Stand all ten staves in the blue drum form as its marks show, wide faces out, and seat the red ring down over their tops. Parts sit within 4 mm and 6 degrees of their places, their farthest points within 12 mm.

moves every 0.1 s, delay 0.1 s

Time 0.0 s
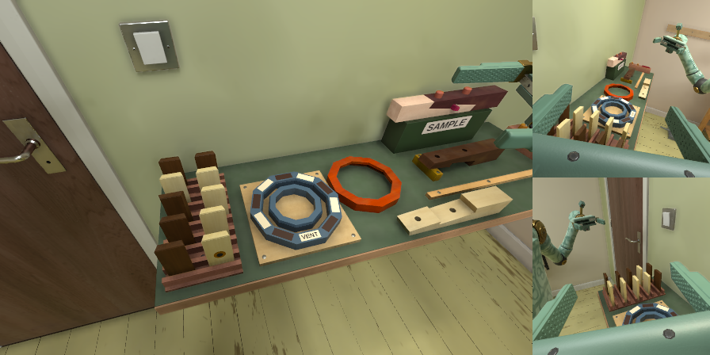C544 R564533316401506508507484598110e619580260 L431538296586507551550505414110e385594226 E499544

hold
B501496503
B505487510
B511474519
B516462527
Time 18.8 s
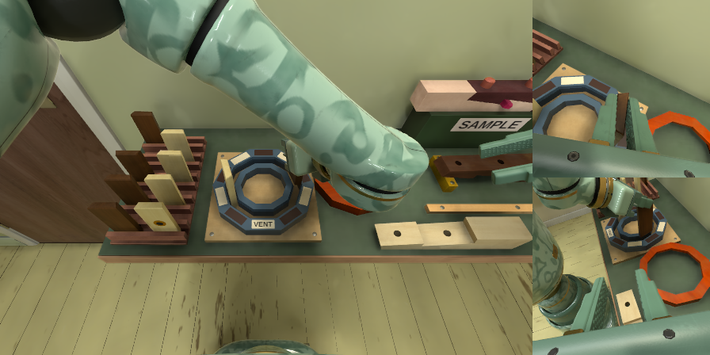C554 R574561300417555512514500599034e631570234 L514579333474558577595500532012e469508298 E500554

hold
hold
L500502502501500500500
L500506504502500499500
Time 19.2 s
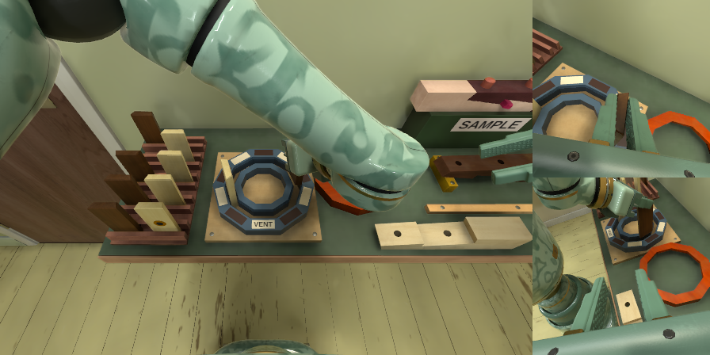C554 R574561300417555512514500599034e631570234 L514579334474558578595500532012e469509298 E500554

L500509503
L500511500501500500500
L500513499
L500513499
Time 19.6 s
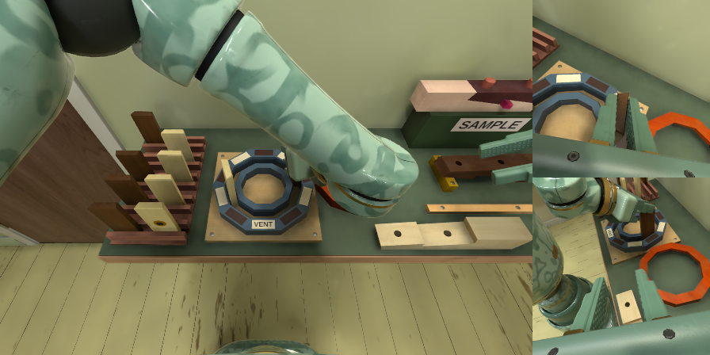C554 R574561300417555512515500599034e631570234 L514584335474556579595499532012e471511299 E500554

L500508500
L500503500
hold
hold
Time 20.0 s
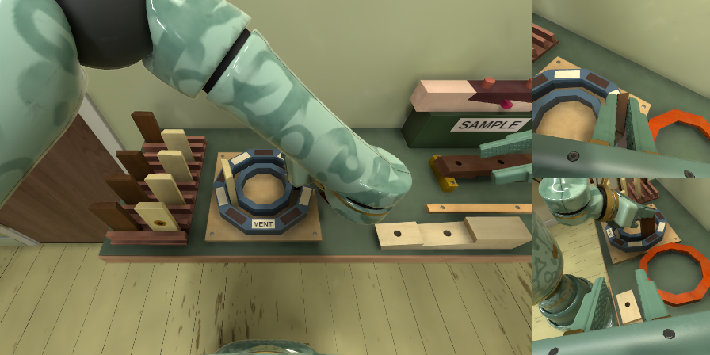C554 R574561300417555512514500599034e631570234 L515587335474556579595499532012e472514299 E500554

L500501500499500500522
hold
hold
hold
L499498499
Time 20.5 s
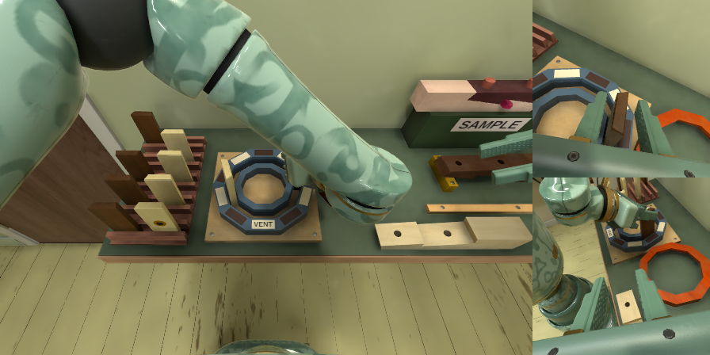C554 R574561300417555512514500599034e631570234 L515587335474556579595500532034e472514299 E500554

L499490499
L499480501
L493476506496506499500
L485478512490513497500
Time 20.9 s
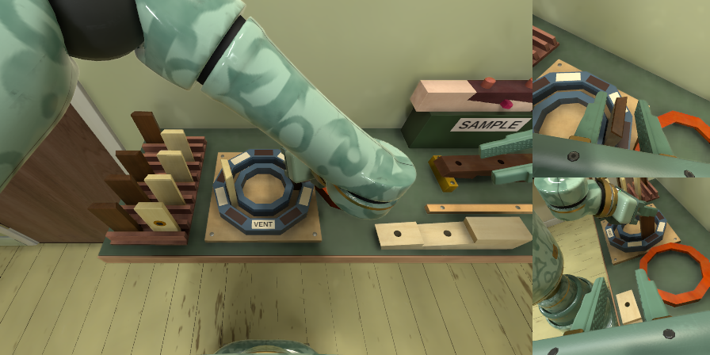C554 R574561300417555512514500599034e631570234 L514583335474556578595499532034e470511299 E500554

L477484517487518496500
L473492519485521497500
L471495520485524499500
L469496521487525500500
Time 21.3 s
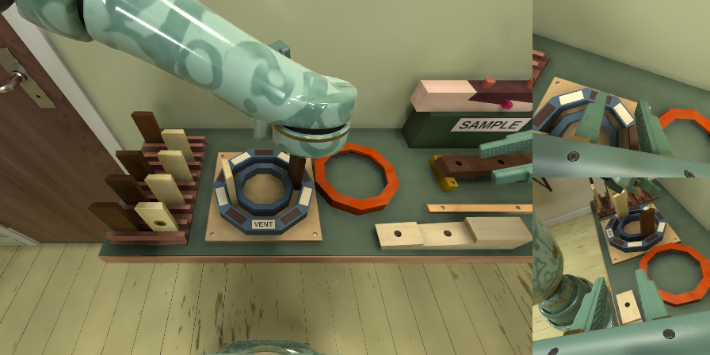C554 R574561300417555512515500599034e631570234 L506576341495571571600500507034e444507304 E500554

L466496520489525500500
L464497519491526501500
L462497518493527502500
L460498518495527502500
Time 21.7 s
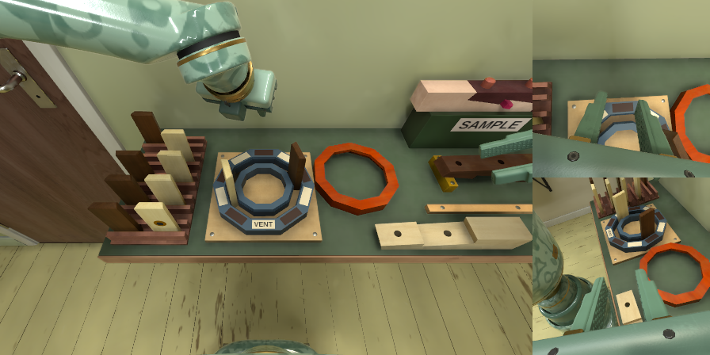C554 R574561300417555512515500599034e631570234 L491575350518582554595499470034e415512301 E500554

L459499517498528501500
L458500515500528500500
L458502512502528499500
L457502510504528497500
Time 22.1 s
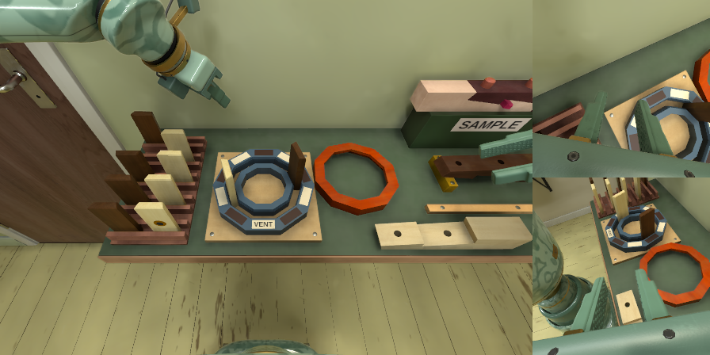C554 R574561300417555512515500599034e631570234 L474575357535585539576499435034e397518294 E500554

L458503508505527494500
L459504506505527492500
L461506503505526490500
L462507500505526488500
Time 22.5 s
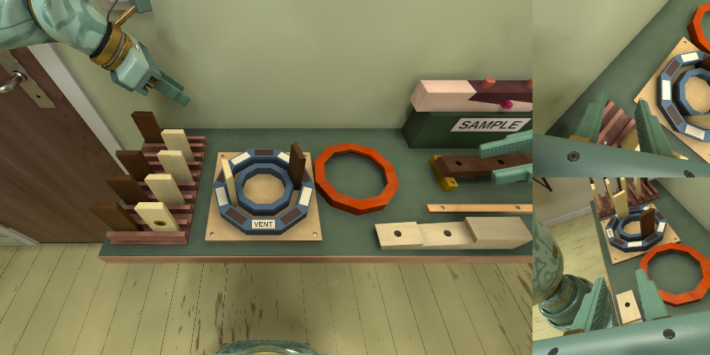C554 R574561300417555512515500599034e631570234 L455576361554580526544499410034e386528287 E500554

L464506498504524486500
L466506497503523484500
L473505497503518486500
L481503498502513490500
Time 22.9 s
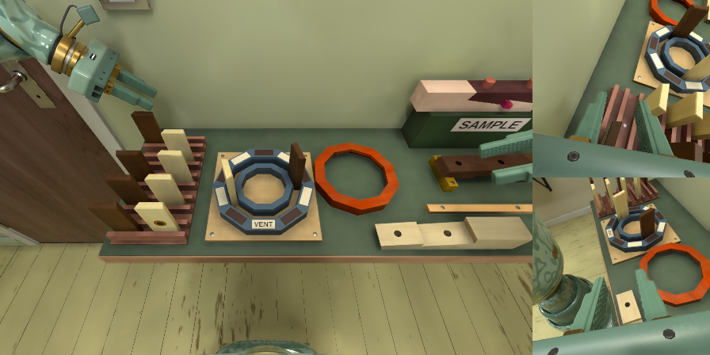C554 R574561300417555512515500599034e631570234 L439579360575565506509499400034e385537287 E500554

L490501498501508495500
hold
hold
hold
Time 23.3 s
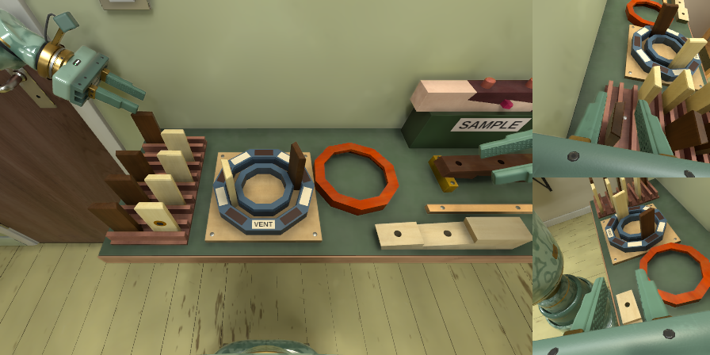C554 R574561300417555512515500599034e631570234 L433580360582558497496500400034e389540290 E500554

L501508499
L502516499501499501500
L503520499
L502517499501500501500
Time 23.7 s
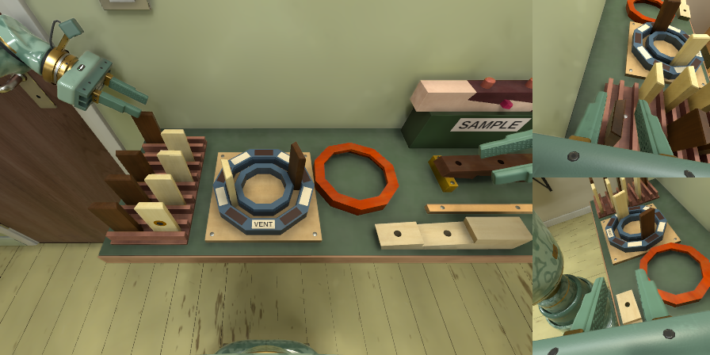C554 R574561300417555512514500599034e631570234 L434584360581558498497501400034e389542290 E500554

L502510499
hold
hold
L499499499500499500466
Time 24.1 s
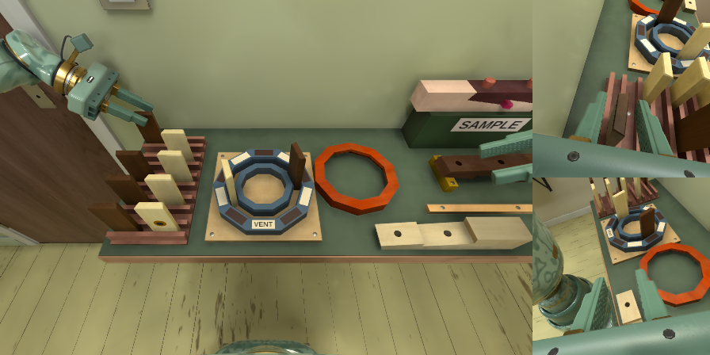C554 R574561300417555512514500599034e631570234 L435589359581559498496501400034e389544290 E500554

hold
L500500500
hold
hold
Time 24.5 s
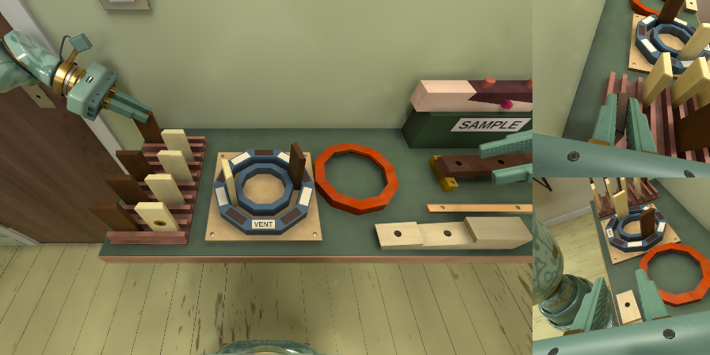C554 R574561300417555512514500599034e631570234 L435588359581559499497501400012e389544289 E500554

hold
L500488499
L500474498
L500461489500501501500
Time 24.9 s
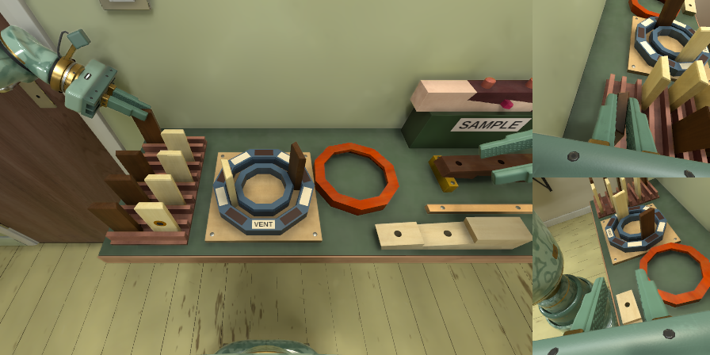C554 R574561300417555512514500599034e631570234 L435585359581559499497501400012e388543289 E500554

L500453480500502500500e482475484
L500448480500502500500
L503448481500503500500
L514457475500506500500
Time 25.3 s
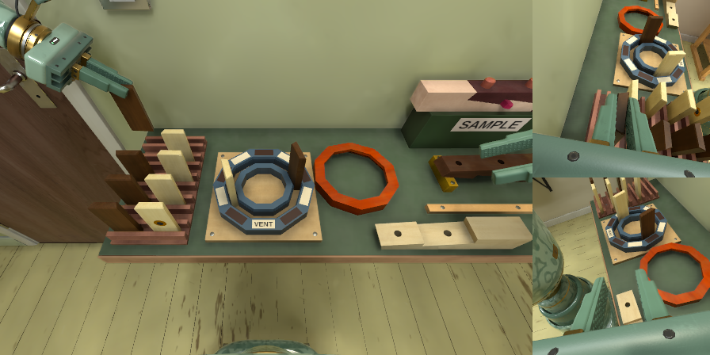C554 R574561300417555512514500599034e631570234 L435565352580560497496502400012e382534283 E500554

L526471467499508499500
L534484461499508499500
L537494457500508499500
L539498456500508499500
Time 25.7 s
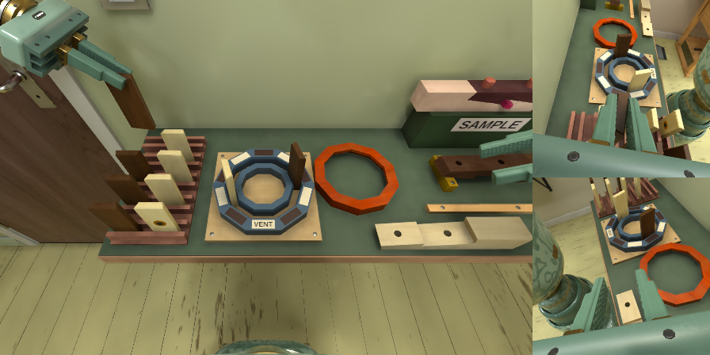C554 R574561300417555512514500599034e631570234 L447555338580559489485501401012e378529278 E500554

L539499458499508499500
L543500461499510499500e504496505
L546499466499511499500e510495513
L549499469499513499500
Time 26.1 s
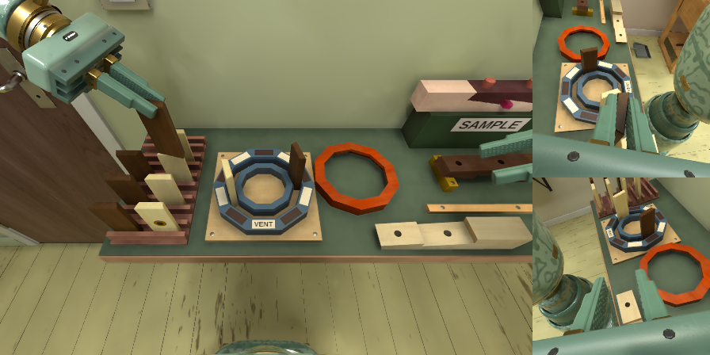C554 R574561300417555512514500599034e631570234 L465555321578559478472501404012e377529276 E500554

L549502473499514499500
L545510476499515499500
L538521480500515499500
L522537487500513499500
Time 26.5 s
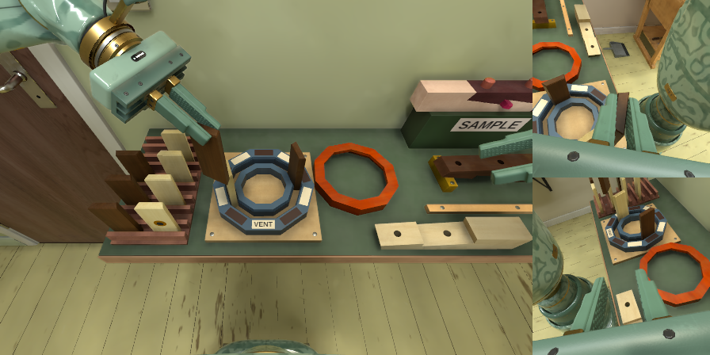C554 R574561300417555512514500599034e631570234 L484558310571558461452500412012e386529287 E500554

L507547494500510499500
L499542498e506517505
L499530499500501500500
L500515499
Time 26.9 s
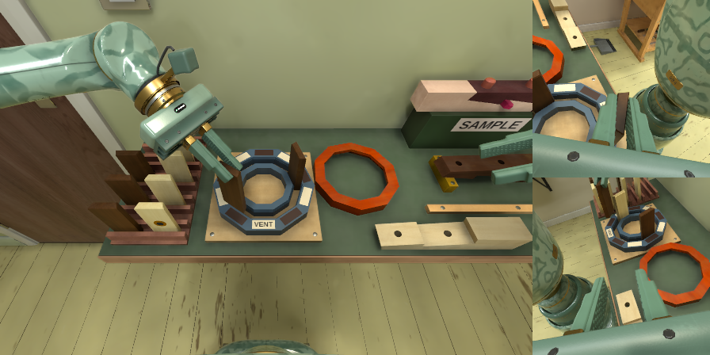C554 R574561300417555512515500599034e631570234 L488575307567558453442500419012e393537293 E500554

hold
hold
hold
hold
L504505503
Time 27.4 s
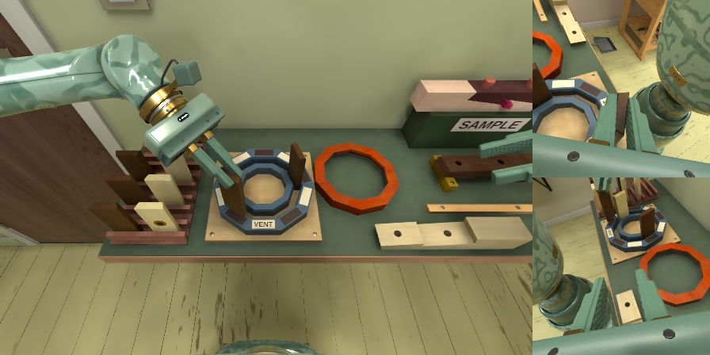C554 R574561300417555512514500599034e631570234 L488578307567558453442500419012e393539293 E500554

L507510506501500501500
L507512506
L505511504
L502512503501500500500
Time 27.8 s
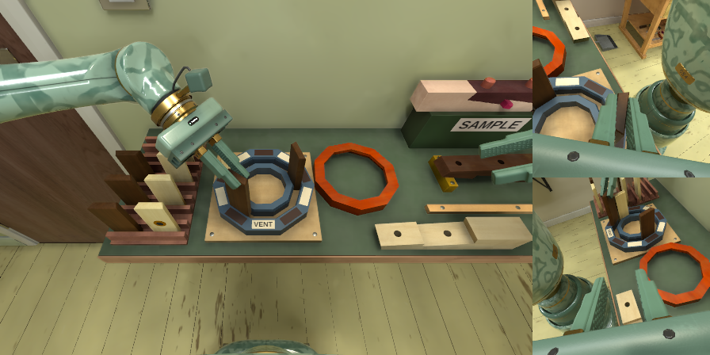C554 R574561300417555512515500599034e631570234 L490582309566559453442500419012e395540295 E500554

L501512501
L500512500
L500512500
L500507500
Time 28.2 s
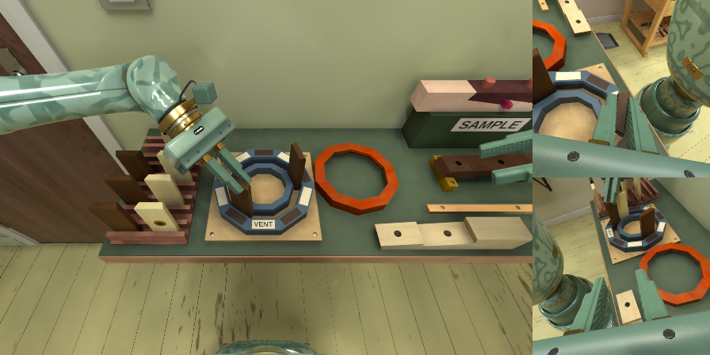C554 R574561300417555512514500599034e631570234 L491587310566559453442501419012e397543295 E500554

hold
hold
L500501500500499500522
hold
hold
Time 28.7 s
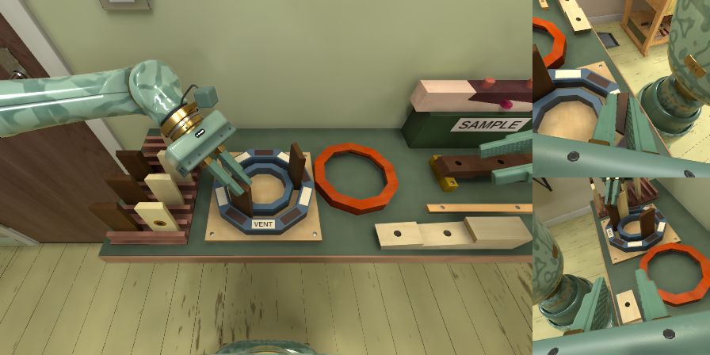C554 R574561300417555512514500599034e631570234 L491589310566559454442501419023e397544295 E500554

hold
L500493499
L499482499
L492475506
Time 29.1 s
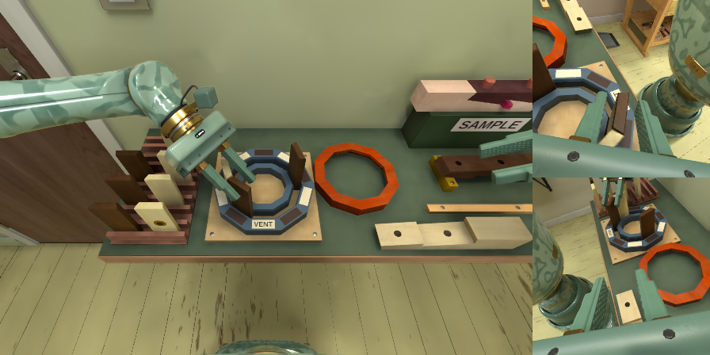C554 R574561300417555512514500599034e631570234 L491588310566559454442501418034e397543295 E500554

L479475518501498501500
L467483528501494501500
L460492535500490501500e484490488
L460499536500486502500
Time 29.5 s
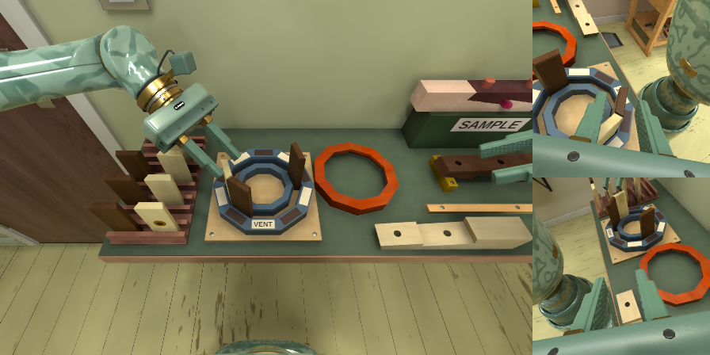C554 R574561300417555512514500599034e631570234 L483578317568560457446501416034e392538293 E500554

L463501535501484502500
L466503532501482502500
L470504528500481503500
L474504526500481503500
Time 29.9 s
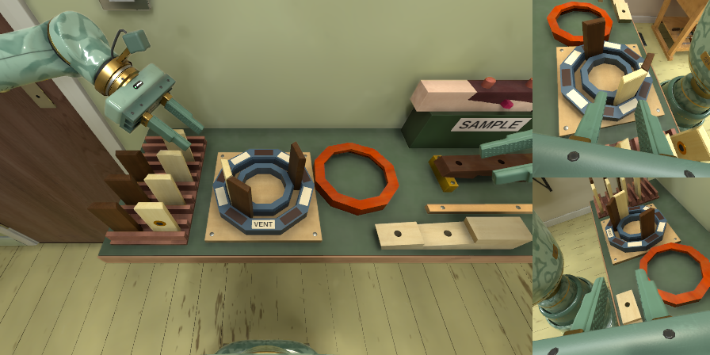C554 R574561300417555512515500599034e631570234 L466578332574562474467501406034e386537287 E500554

L476504524501481503500
L480505520500483503500
L485503514500487502500
L491502508500492501500
